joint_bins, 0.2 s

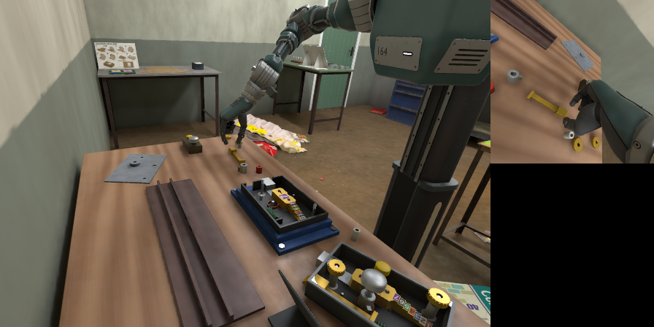R joints 58 83 -98 127 21 -40 68, 398 -262 43, 0 0 -100, 98 18 0, 15, tips 15 26 125, 15 68 125, 7 43 74, -10 40 66, -21 39 60. Torso joints 813. Base. Camera 508 532 361, -17 -88 -45, -98 17 4

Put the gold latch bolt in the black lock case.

126 127 128 127 125 129 130 40 128 128 128 128 128 128 128 128 128 128 128 128 128 128 128 128 128 128 128
